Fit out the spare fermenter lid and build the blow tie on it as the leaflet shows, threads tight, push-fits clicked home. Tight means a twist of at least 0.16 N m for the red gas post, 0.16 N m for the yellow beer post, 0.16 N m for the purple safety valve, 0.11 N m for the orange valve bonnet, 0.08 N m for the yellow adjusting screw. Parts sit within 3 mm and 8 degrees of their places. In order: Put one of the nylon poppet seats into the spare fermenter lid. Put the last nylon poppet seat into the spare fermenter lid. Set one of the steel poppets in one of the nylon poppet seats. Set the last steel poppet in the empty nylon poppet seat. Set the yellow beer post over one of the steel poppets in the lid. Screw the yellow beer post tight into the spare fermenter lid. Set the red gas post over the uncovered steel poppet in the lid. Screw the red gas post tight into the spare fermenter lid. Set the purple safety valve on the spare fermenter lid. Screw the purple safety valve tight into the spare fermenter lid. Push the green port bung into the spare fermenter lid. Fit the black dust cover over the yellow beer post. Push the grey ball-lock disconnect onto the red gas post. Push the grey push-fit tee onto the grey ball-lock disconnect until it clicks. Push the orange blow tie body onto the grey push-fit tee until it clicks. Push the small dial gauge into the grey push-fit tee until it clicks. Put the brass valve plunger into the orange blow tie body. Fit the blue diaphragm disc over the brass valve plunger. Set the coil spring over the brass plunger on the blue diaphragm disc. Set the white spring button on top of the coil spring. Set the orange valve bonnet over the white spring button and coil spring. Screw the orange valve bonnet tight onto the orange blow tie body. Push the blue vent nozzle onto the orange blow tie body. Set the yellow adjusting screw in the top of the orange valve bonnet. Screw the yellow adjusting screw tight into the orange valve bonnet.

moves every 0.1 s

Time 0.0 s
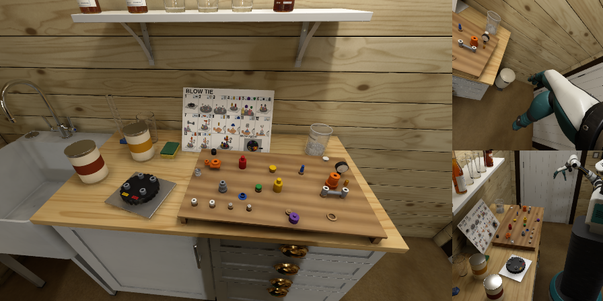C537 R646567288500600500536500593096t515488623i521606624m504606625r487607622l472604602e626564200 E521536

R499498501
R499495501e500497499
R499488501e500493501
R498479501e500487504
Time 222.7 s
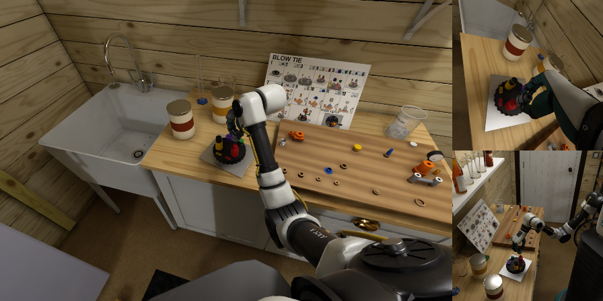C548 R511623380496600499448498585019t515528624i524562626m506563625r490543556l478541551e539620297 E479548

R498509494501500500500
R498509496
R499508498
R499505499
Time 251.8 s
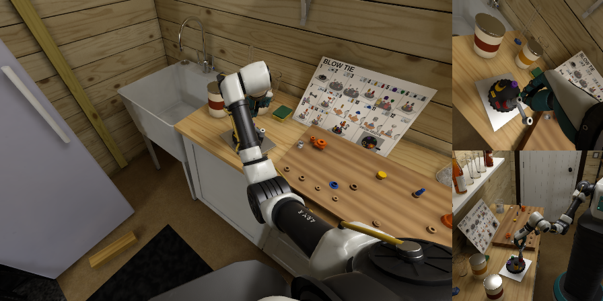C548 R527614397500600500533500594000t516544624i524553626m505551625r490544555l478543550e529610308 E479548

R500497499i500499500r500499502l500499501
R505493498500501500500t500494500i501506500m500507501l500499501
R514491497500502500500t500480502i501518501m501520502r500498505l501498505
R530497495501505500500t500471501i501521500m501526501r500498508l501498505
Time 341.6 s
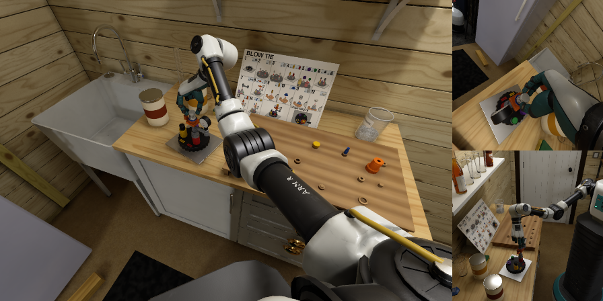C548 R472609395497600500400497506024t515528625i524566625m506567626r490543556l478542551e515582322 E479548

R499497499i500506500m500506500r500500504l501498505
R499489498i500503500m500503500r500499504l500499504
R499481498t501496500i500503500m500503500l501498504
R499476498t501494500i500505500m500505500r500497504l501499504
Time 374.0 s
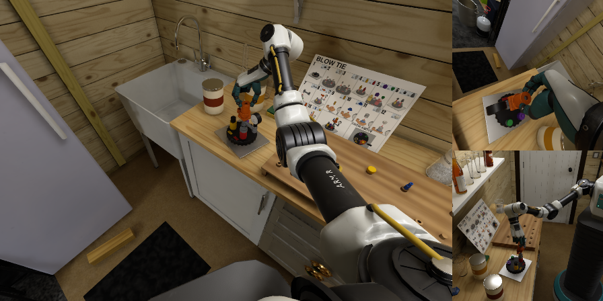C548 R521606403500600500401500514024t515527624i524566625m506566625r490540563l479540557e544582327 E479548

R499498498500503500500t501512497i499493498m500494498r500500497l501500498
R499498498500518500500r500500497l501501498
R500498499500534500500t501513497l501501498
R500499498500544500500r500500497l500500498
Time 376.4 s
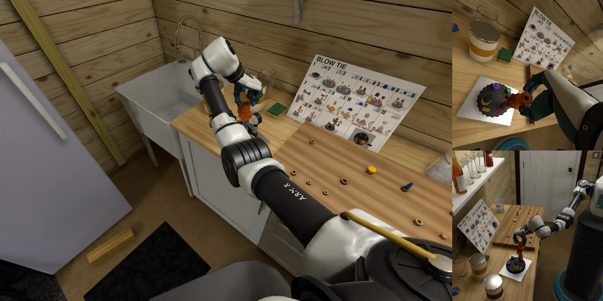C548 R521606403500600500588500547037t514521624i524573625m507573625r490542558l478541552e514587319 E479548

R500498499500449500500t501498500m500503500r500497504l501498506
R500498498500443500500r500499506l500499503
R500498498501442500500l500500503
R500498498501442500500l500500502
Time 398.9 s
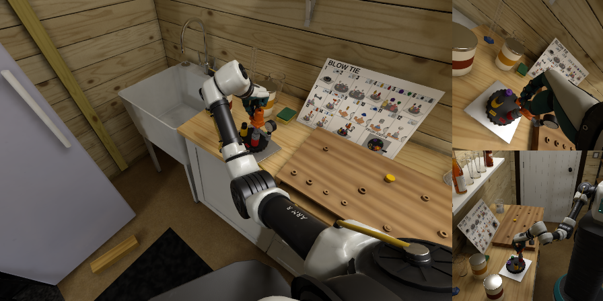C548 R527612400509599508569488572003t515537624i524553625m506557625r490543556l478542551e519605310 E479548

R499505498t503521491m499490495
R499509498i497489496r500500499
R499512498m499489495
R499515498
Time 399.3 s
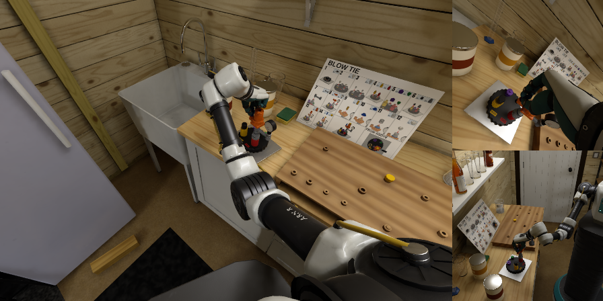C548 R527613401509599509569487571002t515538623i524553626m506557625r490543556l478542551e519606309 E479548

R499518498
R499519499
R500518498
R500517498
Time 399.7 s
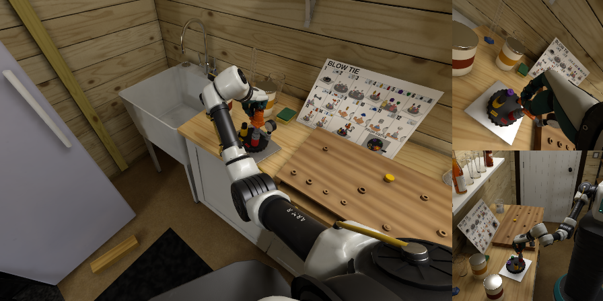C548 R527615401510599510569486571002t515538623i524553626m506557625r490543556l478542551e520607310 E479548

R500513498
R500508498
R500503498
R500499498
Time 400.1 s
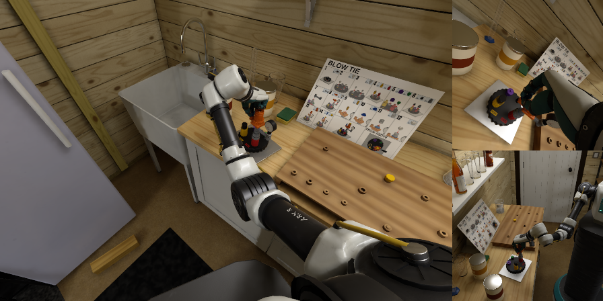C548 R527614401510599508569487572002t515538623i524553626m506557625r490543556l478542551e519606309 E479548

R499499498
R499499498
hold
hold
R500498498
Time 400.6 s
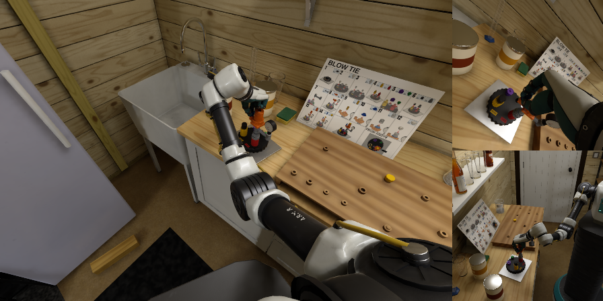C548 R526614400509599508569488572002t515538623i524553626m506557625r490543556l478542551e519606309 E479548

R500496498
hold
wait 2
R499498498t501510497i499495498m500495498
R499499498t500501500i500499500m500499500
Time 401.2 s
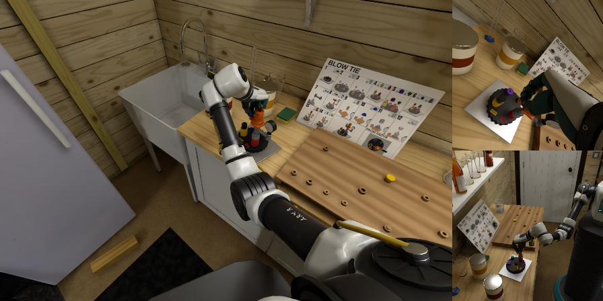C548 R526614400509599508569488572003t515537624i524553626m506557626r490543556l478542551e519606309 E479548

Rt500498500i500502500m500502500
Rt500496500i500504500m500504500
Rt500491500i500513500m500509500r500499502l500499501
Ri500513499m500509499r500497504l501497503
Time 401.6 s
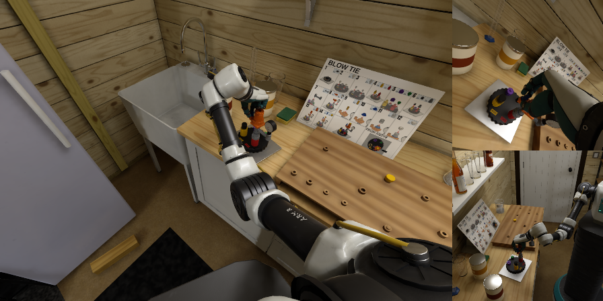C548 R526614400509599508569488572018t515531624i524562626m506564626r490542557l478541551e519606309 E479548

Rt500496500i499509499m500505499r500499505l501498505
R500497499i499501500m501500500r500499503
R500489499m500498500r500500502
R499479499i500498500r500500502l500500502
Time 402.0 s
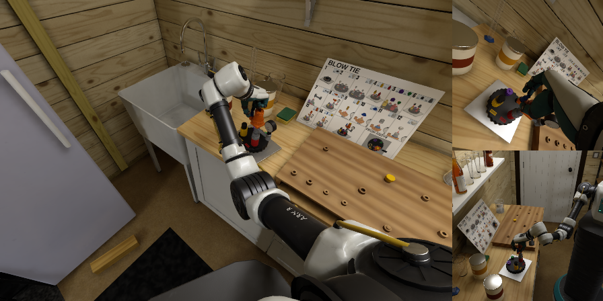C548 R526612400509599507569488572022t515529624i524566626m506566625r490541561l478539556e519606309 E479548

R499466499t500500501r500500502
R499460498t500493501i500506500m500507501r500500502l500500502
R499463498t500491500i500508500m500509500r500500502l501500502
R499473498t500493500r500500502
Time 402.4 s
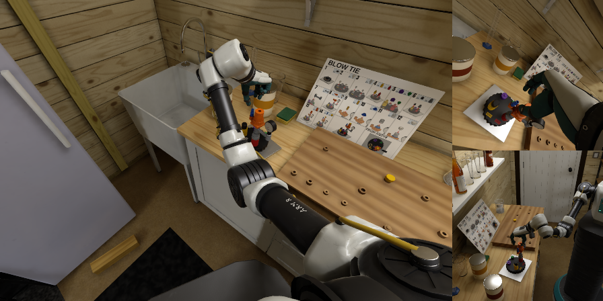C548 R526598400509599508569488572036t515522624i524572625m506572625r490541564l479539558e517599313 E479548

R500486498m500503500r500500502l501500502
R500494499l500500501
Rr500499501
hold
hold
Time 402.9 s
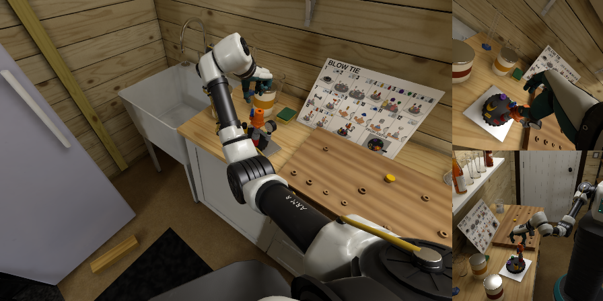C548 R526596400509599507569488572039t515520625i524573625m506574625r490540566l478539560e517597315 E479548

B499498497
B498494487
B495487472
B492479457
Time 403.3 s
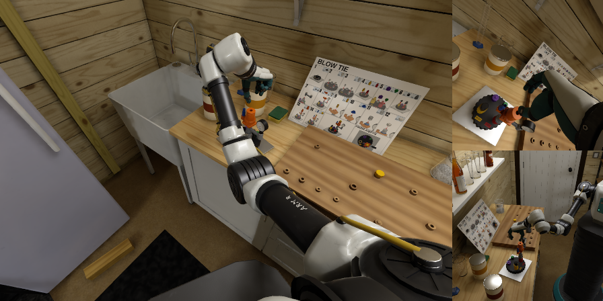C548 R527596400510599507569488572039t515520625i524573625m506574625r490540566l479539560e517598315 E479548

B489473444
B488469436
B486467430
B486465426
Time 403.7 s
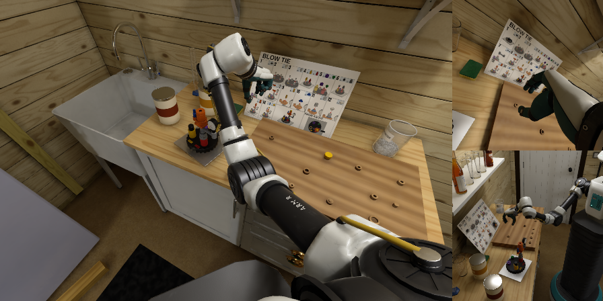C548 R527596400509599507569488572039t515520625i524573625m506574625r490540566l479539560e513598314 E479548

B485465425
B486467429
B487470436
B490474446
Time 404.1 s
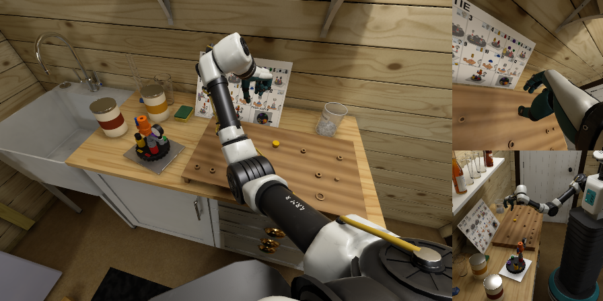C548 R526596400509599508569488572039t515520625i524573625m506574625r490540566l479539560e513598315 E479548

B492480458
B495487471
B498494486
hold
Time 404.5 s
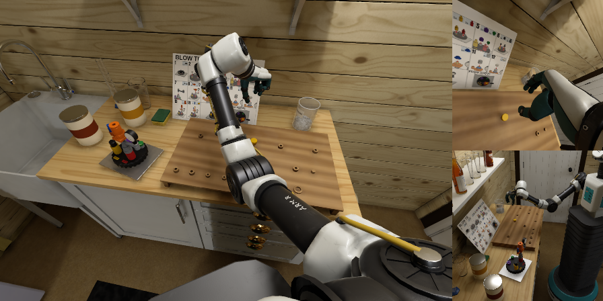C548 R525596400509599508569488572039t515520625i524573625m506574625r490540566l479539560e515597315 E479548

hold
hold
hold
hold
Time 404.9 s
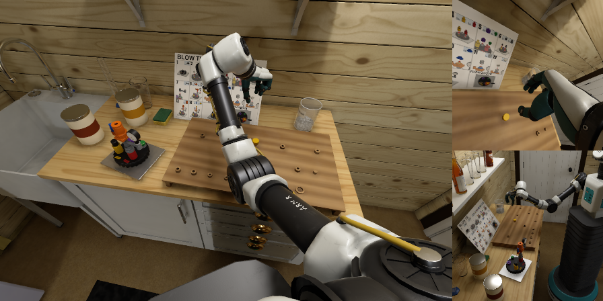C548 R527596400509599508569488572039t515520625i524573625m506574625r490540566l479539560e517597315 E479548

hold
R499498498
hold
hold
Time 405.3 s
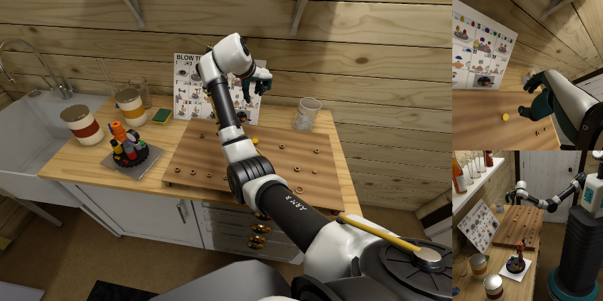C548 R526596400509599508569488572039t515520625i524573625m506574625r490540566l479539560e517598315 E479548

hold
R501507497500496500500
R503516495499491501500
R505527493498486501500
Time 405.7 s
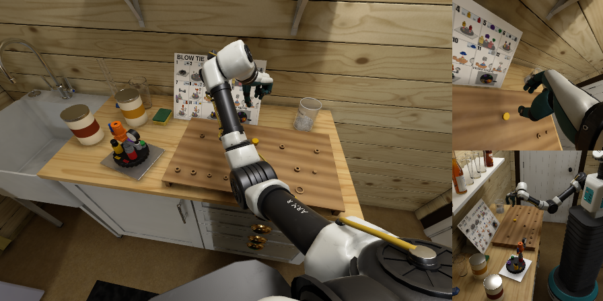C548 R527601399508599507563489577039t515520625i524574625m506574625r490540566l479539560e519601313 E479548

R505534492497483502500
R505539491497481502500
R505539491497481502500
R505539491497481502500
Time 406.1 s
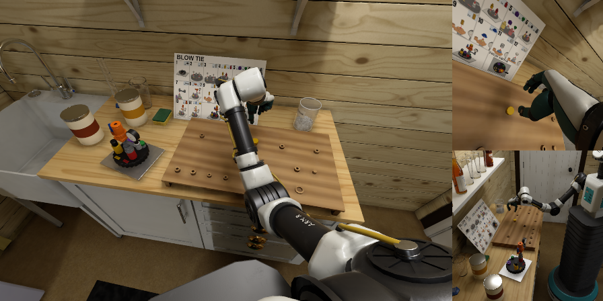C548 R529617396504600504540495591039t515520625i524573625m506574625r490540566l479539560e527612306 E479548

R505538492498481502500
R506538492498481502500
R505537492497481502500
R504530493498485501500
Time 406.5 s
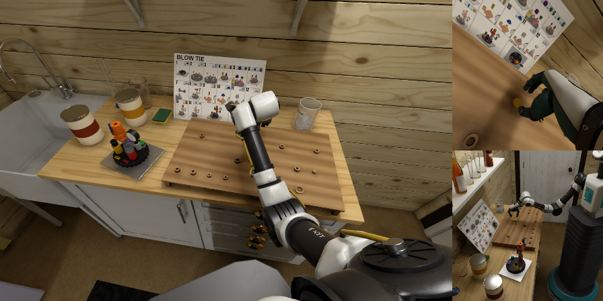C548 R531634393501600501514499599039t515520625i524573625m506574625r490540566l479539560e539619298 E479548

R502521495499489501500
R501510496
hold
R499498499500500500500
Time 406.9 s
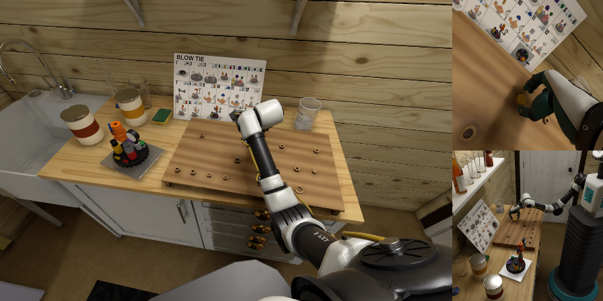C548 R532638392500600500507500600039t515520625i524573625m506574625r490540566l479539560e543622295 E479548

hold
hold
hold
R500503499
R500507499
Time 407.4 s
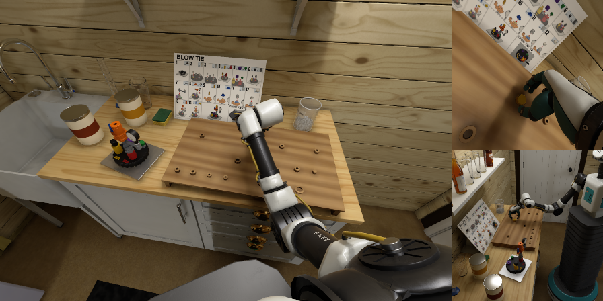C548 R532639393500600500507500600039t515520625i524574625m506574625r490540566l479539560e543621296 E479548

R499509499
R499508499t500506500i500495500m500495500
R499506499
R499503499t500505500i500495500m500495500
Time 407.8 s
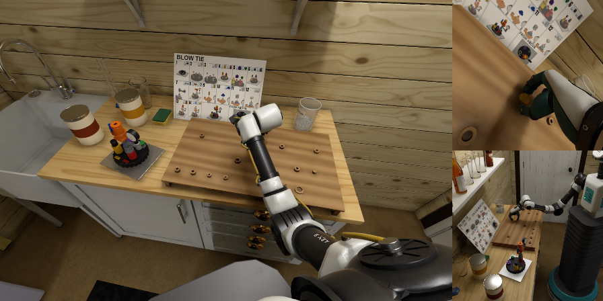C548 R532643393500600500507500600031t515524625i524570625m506570625r490540566l479539560e543622294 E479548

Rt500505500i500495500m500495500
R500499498t500505500i500495500m500495500
Rt500505500i500495500m500495500
Rt500502500i500499500m500499500
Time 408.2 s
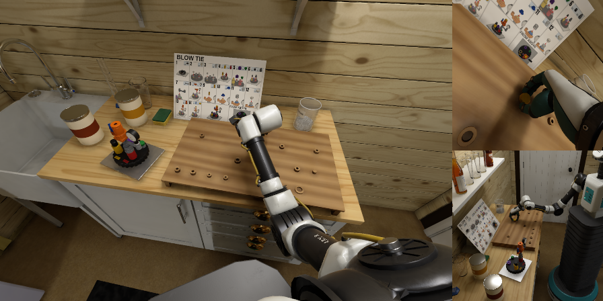C548 R532643393500600500507500600023t515527625i524565626m506566626r490540566l479539560e543622294 E479548

Rt501507498i499498499m500497498r500500499l500500499
Rt501513496i499495498m500495497r500500497l501500497
Rt501515495i499493498m500493497
R499497499r500500497l501501497
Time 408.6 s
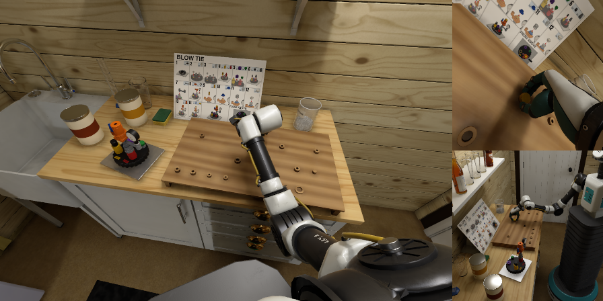C548 R532643393500600500507500600021t515529624i524565625m506565625r490540563l479539557e543622294 E479548

R499491499i499492498m500493498r500500497l501501497
R499483499r500500497
R499473499r500500497l500500498
R499465499
